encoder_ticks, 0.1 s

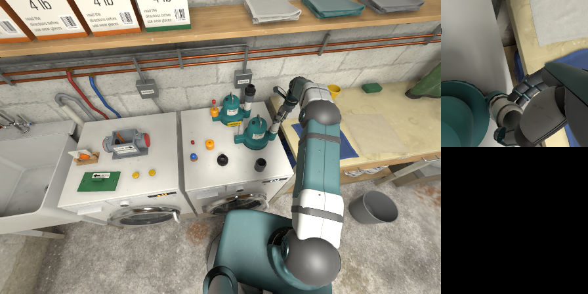R joints -2 68 52 60 34, 695 52 139, -51 32 -80, 68 -42 -60, 43, tips 14 17 124, 21 73 125, 4 77 125. Torso joints 792. Base. Head 15 58. Camera 7 191 879, 51 14 -85, 26 -97 0
2026,2822,2636,2732,2430,43,14,17,124,21,73,125,4,77,125,792,0,0,2048,2219,2708

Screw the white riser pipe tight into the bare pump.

2034,2778,2724,2691,2740,28,16,39,119,20,61,122,5,67,123,792,0,0,2048,2218,2707
